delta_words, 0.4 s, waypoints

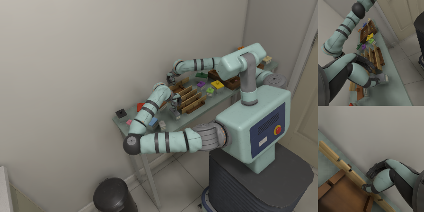R -29 913 1197, 0 100 0, -57 0 82, 26, tips 12 20 105, 20 58 106, 5 58 105. L -9 836 881, 0 100 0, -56 0 -83, 26, tips 12 -20 105, 20 -59 105, 5 -58 106. Base. Camera 978, -9 68 73, 99 13 0

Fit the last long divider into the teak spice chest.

R down 12 near 2 close 12t500507500i500493500m500496501 L right 0 tipaway 0 close 1t500500500i500499500m500501500 B500501500
